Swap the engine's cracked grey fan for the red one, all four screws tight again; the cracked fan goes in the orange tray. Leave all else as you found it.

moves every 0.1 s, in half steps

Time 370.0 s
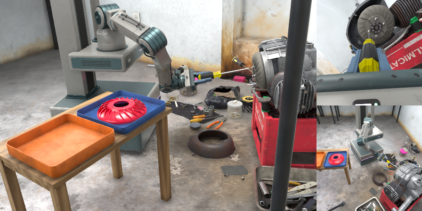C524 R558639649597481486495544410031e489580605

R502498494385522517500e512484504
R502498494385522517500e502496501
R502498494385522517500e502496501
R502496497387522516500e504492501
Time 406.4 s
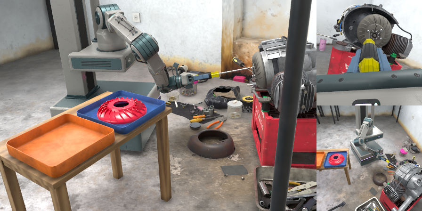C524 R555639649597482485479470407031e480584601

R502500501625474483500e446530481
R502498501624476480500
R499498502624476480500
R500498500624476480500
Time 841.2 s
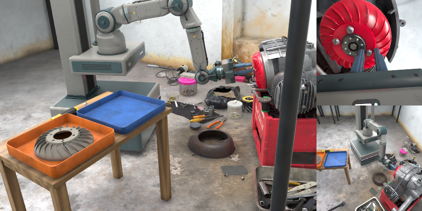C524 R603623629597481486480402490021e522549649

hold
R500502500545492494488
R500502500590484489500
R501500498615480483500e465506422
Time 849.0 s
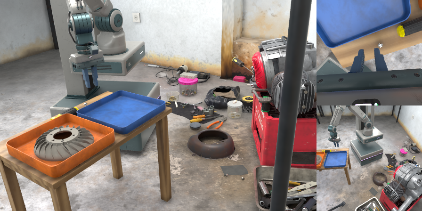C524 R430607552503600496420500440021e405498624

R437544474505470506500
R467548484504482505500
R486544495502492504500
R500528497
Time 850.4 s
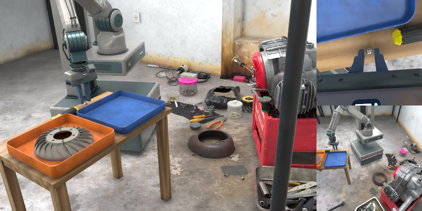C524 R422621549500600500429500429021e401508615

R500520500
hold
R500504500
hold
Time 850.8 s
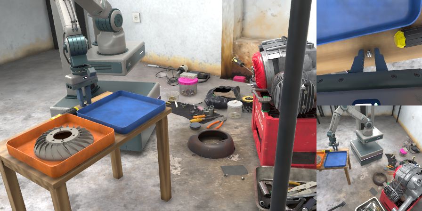C524 R422625549500600500429500429021e401509614

hold
R500502500
R500506500
R500508500
R500508500
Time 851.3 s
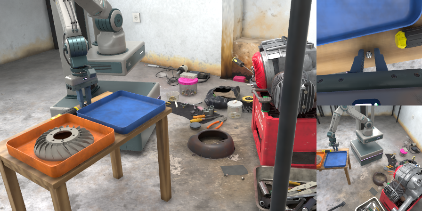C524 R422626549500600500429500429021e401510613

R500508500
R500510500
R500508500
R500508500
R500500500
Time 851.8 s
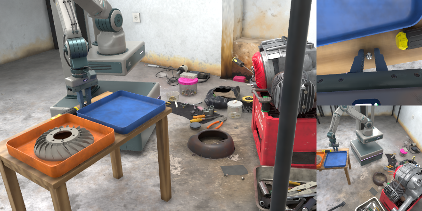C524 R422627549500600500429500429021e401510613

hold
hold
hold
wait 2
R502494501
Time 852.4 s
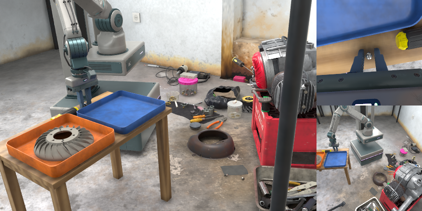C524 R422627549500600500429500429021e401510613

R503486502
R502484501
R500488500
R501492498
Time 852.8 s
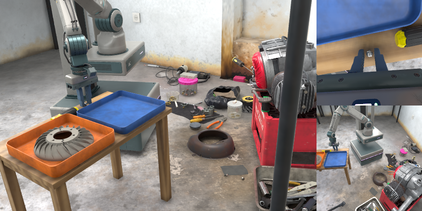C524 R422624549500600500429500429021e402509614

hold
hold
hold
R500500500500500500479
hold
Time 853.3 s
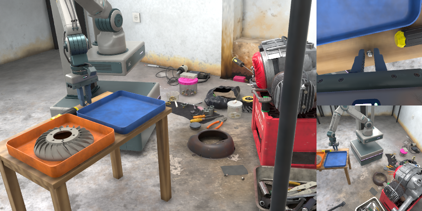C524 R422624549500600500429500429012e402509614

hold
hold
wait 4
R500472500
R505444504498498499500
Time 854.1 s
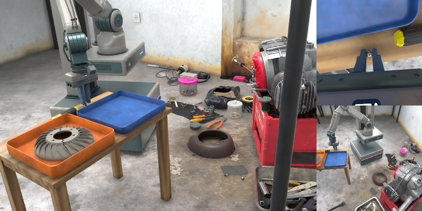C524 R422623549500600500429500429012e402508615

R535426517490494490500
R569436531480490480500
R605452544472486471500e492448565
R626474550469484468500e494458556
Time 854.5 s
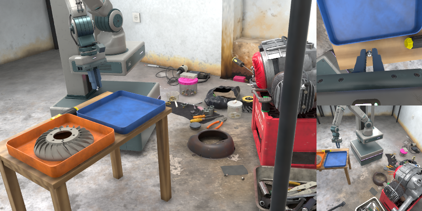C524 R438609555515598486435499424012e402497626

R638488551466482466500
R640494548465480467500
R640496545462476471500
R644500543462472473500
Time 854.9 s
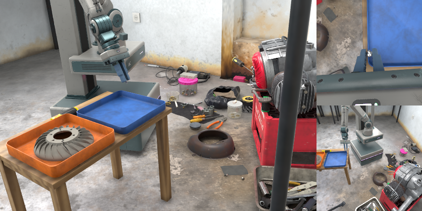C524 R465607565537586466446491417012e405492632

R645504544463466476500
R642508545464460477500
R642512549465456480500
R638518551464454482500
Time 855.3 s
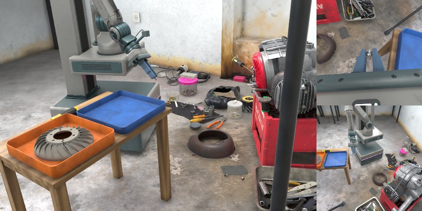C524 R493609575559570460468476409012e419492626

R637526556462450483500
R631530559462450483500e563562422
R628536564464450482500e561578418
R624540566462452481500
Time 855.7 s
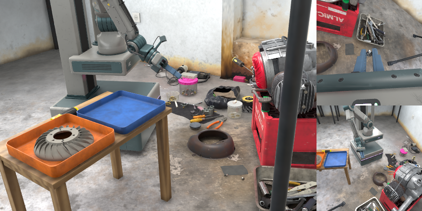C524 R519616587579553468495454412012e433503612

R620544570459454478500
R616544575457458477500
R612546577454464474500e599618445
R610546580451470475500e603624459
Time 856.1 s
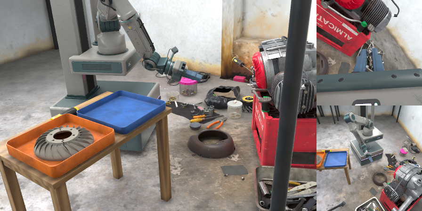C524 R540623600592533478507432427012e451524599

R608544579448476472500e608628475
R610540577446482471500e619628496
R610538573445490470500e620630515
R613534570442494470500e621620533
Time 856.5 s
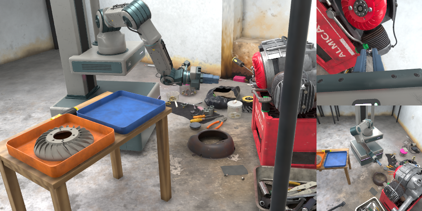C524 R565633618598504483498407463012e474549597

R613528560445498473500e608608546
R610516547450500476500
R600508527464502482500
R589494509474500488500
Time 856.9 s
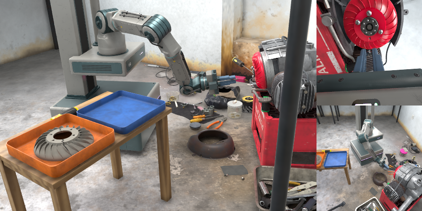C524 R586636627598484485483402493012e494567607

R571490497488500493500
R555488492
R531492493
R512496494
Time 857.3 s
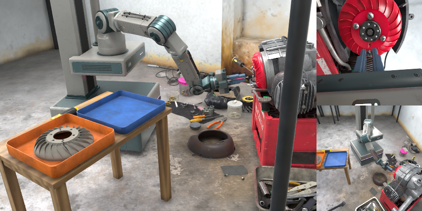C524 R595634626597481486481402497012e499569612

hold
hold
hold
R512496497
R525492494
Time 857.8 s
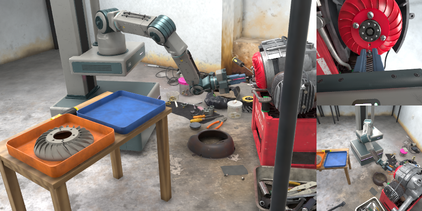C524 R596634625597482486481402496012e499569612

R529492495
R522496497
R517498498
R510498497
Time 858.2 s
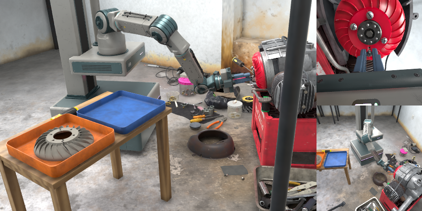C524 R601633625597481486481402496012e501569613

Re494502495
hold
R500500500
hold
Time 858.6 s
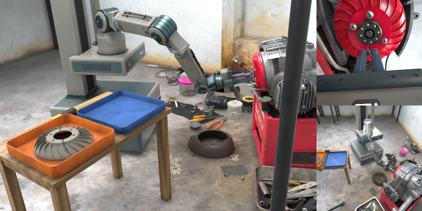C524 R601633625597482486481402496012e501569613

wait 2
R503498500
R506498499
R507498501
R507498501
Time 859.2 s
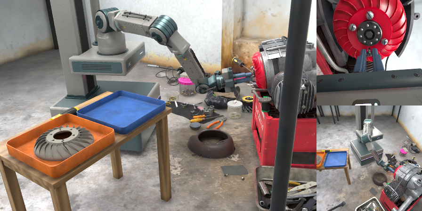C524 R602633625597481486481402496012e501569613

R506498499
R507498498
R507498498
R506500499
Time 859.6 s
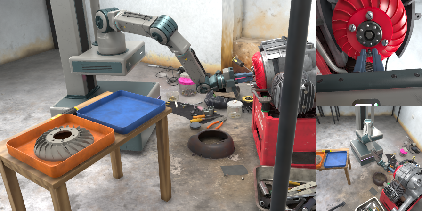C524 R603633624597481486481402496012e501569614

R500500500
hold
hold
hold
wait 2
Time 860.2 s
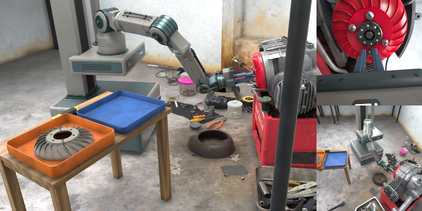C524 R603633624597481486481402496012e501569614

R503500500548492494500
R503498500595482488500
R503500500623478484500e454546462
R503500500625478483500
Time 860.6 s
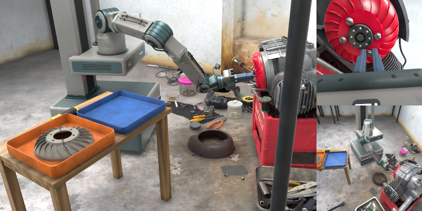C524 R603633624597482485477425438012e496574609

R503500500626478481500
R504498498626476481500e448558472
R504500498626476481500
R504500498626476481500
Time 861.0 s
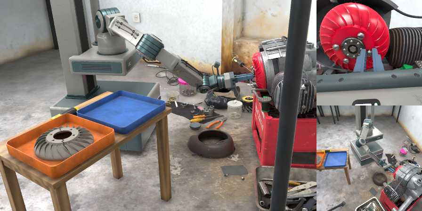C524 R603633624597482485486503401012e486585603

R504500498626476481500
R504500498625476483500e458558492
R500502497625476483500e468546495
R498502499625478483500e486522499
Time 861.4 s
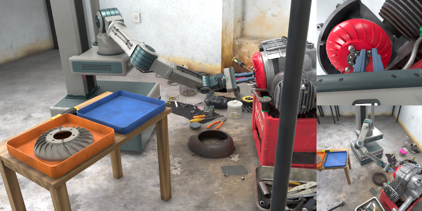C524 R604633624597482486506578438012e479596602

R498502499625478483500e494510501
R498502499625478483500e494508501
R498502499625478483500e497504500
R498502499626478484500e503496500
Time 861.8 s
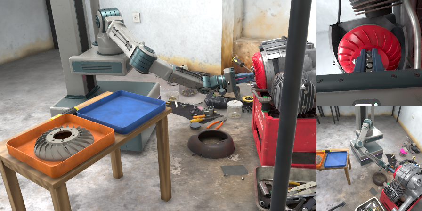C524 R604633624597482486520596520012e478597602

R497502500626478484500e501494498
R497502500626478481500e503494500
R497502500626478481500e503496500
R498502499622478483500e500500500
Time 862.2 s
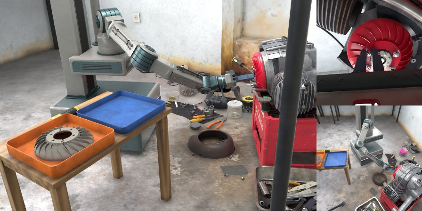C524 R604633624597482486520542588012e479596602

R497502498605482485500e503496500
R497502498580486489500
R497502498545492494500
hold
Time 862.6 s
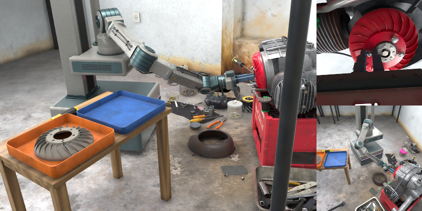C524 R604634624597482487513496599012e478597602

R497502498503502500500
hold
hold
R495502496
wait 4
R495502496451510508500
